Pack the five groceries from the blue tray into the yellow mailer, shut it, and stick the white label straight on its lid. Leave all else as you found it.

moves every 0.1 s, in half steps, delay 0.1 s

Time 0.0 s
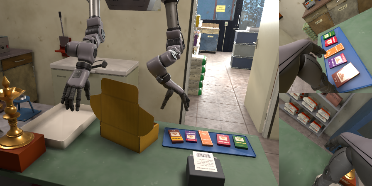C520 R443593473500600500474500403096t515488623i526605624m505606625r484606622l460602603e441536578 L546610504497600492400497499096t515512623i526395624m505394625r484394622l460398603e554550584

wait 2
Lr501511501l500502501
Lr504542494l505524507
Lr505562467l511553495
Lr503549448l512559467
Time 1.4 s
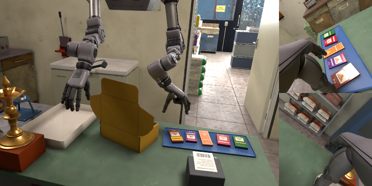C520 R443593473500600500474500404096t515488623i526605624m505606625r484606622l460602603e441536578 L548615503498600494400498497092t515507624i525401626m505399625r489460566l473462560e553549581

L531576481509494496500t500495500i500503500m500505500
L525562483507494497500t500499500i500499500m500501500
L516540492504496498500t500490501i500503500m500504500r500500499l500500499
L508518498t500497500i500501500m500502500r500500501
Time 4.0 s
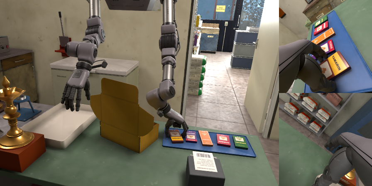C520 R443593473500600500474500403096t515488623i526605624m505606625r484606622l460602603e441536578 L549644499501600500400501493062t515490625i524412626m505415625r489460566l473463560e541542556

Lt500496500i499509500m500505500
Lt500501500i499510500m500499500
Lt500499500i500498500m500502500
Lt500493499i500497499m500504499r500500498l500500499
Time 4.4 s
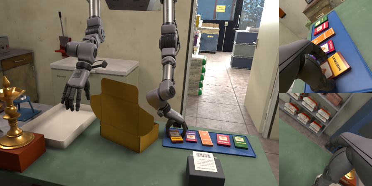C520 R443593473500600500474500403096t515488623i526605624m505606625r484606622l460602603e441536578 L549644499501600500400501492054t515488625i523420626m505419626r489460566l473463560e541542556

Lt501487499i500500499m500506499r500500497l500500497
Li500504500r500500497
Lt500488499i500505500m500509499r500500497l500500497
Lm500509498r500500497l500500498
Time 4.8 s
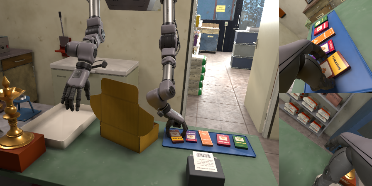C520 R443593473500600500474500403096t515488623i526605624m505606625r484606622l460602603e441536578 L549644499501600500400501492052t515485624i524418625m505419626r489460563l473463557e541542556

Lr500500497l500500498
Lr500500497l500500498
L500496500
L500472500r500499497l500499498
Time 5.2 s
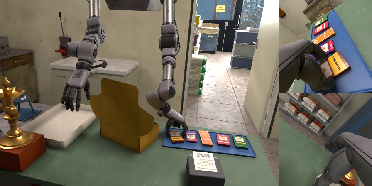C520 R443593473500600500474500403096t515488623i526605624m505606625r484606622l460602603e441536578 L549644499501600500400501492051t515485625i524419625m505420626r489460559l473463554e541542556

L499444498500502500500
L494432496500512500500
L486430493501524502500r500499499l500499498
L480440494501534502500
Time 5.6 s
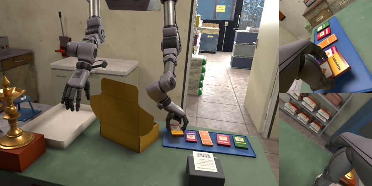C520 R443593473500600500474500403096t515488623i526605624m505606625r484606622l460602603e441536578 L549634498501600500400501498051t515485625i524419625m505420625r488459557l473462553e545546566

L476450496499540503500
L470458497499540503500
L465460497499540503500
L461462497499540503500
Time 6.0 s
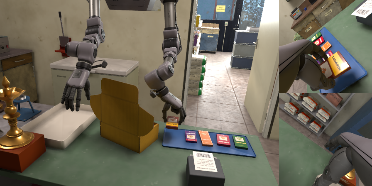C520 R443593473500600500474500403096t515488623i526605624m505606625r484606622l460602603e441536578 L543623498499600500403499524051t515485625i524419625m505420625r488458556l472461551e548549577

L457466498499542503500
L453472500499540503500
L449476500499540503500
L445482502501540502500
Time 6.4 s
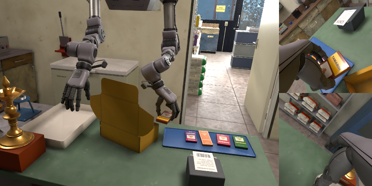C520 R443593473500600500474500403096t515488623i526605624m505606625r484606622l460602603e441536578 L534617497497600500414498551051t515485625i524419625m505420625r488458556l472461551e547551584

L445484502500540500500
L447488505498540501500
L446490508499540503500
L444490509499540503500
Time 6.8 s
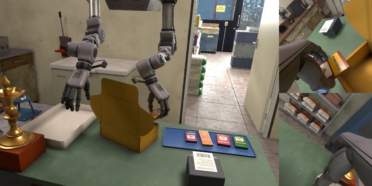C520 R443593473500600500474500403096t515488623i526605624m505606625r484606622l460602603e441536578 L523614498497600501432498573051t515485625i524419625m505420625r488458556l472461551e543552590

L442492508497540504500
L437494503496540502500
L432496502498540501500
L422498495499538498500
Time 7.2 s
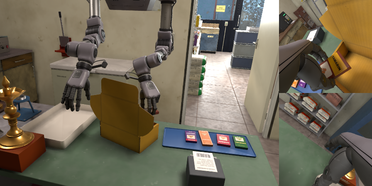C520 R443593473500600500474500403096t515488623i526605624m505606625r484606622l460602603e441536578 L511612499496600500456498590051t515485625i524419625m505420625r488458556l472461551e539552595

L416506491497538495500
L424530490497532495500
L441558493496524497500
L467584496497514499500
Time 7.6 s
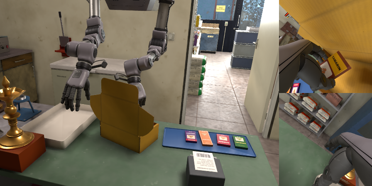C520 R443593473500600500474500404096t515488623i526605624m505606625r484606622l460602603e441536578 L495616498500600500480500598051t515485625i524419625m505420625r488458556l472461551e530552595

L491596500
L502600499
L504590500
L502568499
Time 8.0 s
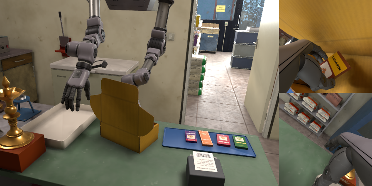C520 R443593473500600500474500404096t515488623i526605624m505606625r484606622l460602603e441536578 L492636497500600499484501599051t515485625i524419625m505420625r488458556l472461551e527551587

L501546502
L500522500500500500500
hold
hold
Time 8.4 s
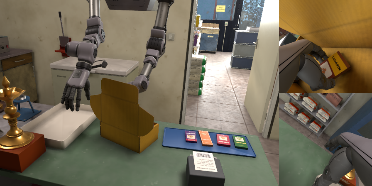C520 R443593473500600500474500403096t515488623i526605624m505606625r484606622l460602603e441536578 L492644498500600499484501599051t515486625i524419625m505420625r488458556l472461551e526549580

hold
R477514513508508503500 L500500500t501491499i500503500m500506499r500499499l500499500
R454528529514514507500 L500494500t500497500i500501500m500502500r500499500
R433536541517518507500 L499468498t500501500i500499500m500499500r500501500l500501500
R422536546518520509500 L500436500r500501501l500501500
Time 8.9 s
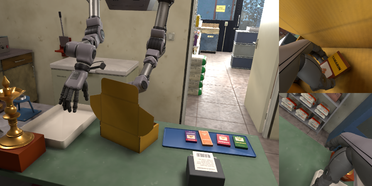C520 R439596476498600505469504405096t515488623i526605624m505606625r484606622l460602603e439537578 L492644498500600499484501599052t515486625i524419625m505419626r488457556l472460551e526549580

R411532545511518510500 L500414500i500499500m500499500
R407520542502514514500 L500404500t500501500i500499500m500499500
R410506543494510520500 L507404501497500499500t500504500i500497500m500497500r500501502l500500502
R418494546491506527500 L520410504495500498500t500506500i500495500m500496500r500501505l500501505
